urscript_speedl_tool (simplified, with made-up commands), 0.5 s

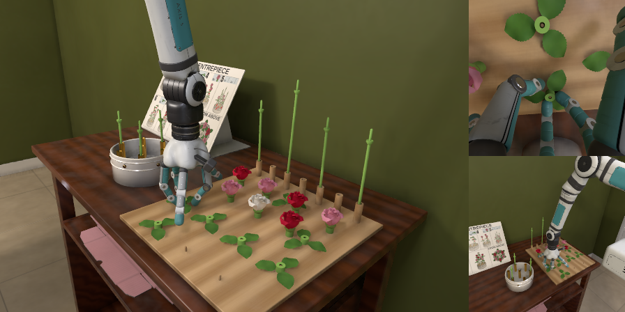R -96 390 706, 0 100 0, -95 0 31, 25, tips 0 -19 147, 113 -37 129, 13 17 147, -13 18 147, -111 -36 131. Base. Camera 418, 1 37 93, 100 -3 0

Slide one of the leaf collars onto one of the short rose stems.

speedl(in_tool([-0.001, 0.000, 0.005, 0.00, 0.00, 0.00]), a=5)
rq_move(229)
set_thumb([0.000, 0.017, -0.001])
set_index([0.000, 0.000, 0.000])
set_middle([0.002, 0.003, -0.001])
set_ring([-0.003, 0.003, -0.001])
set_little([0.000, 0.000, 0.000])
set_base([0.000, 0.000, 0.000])
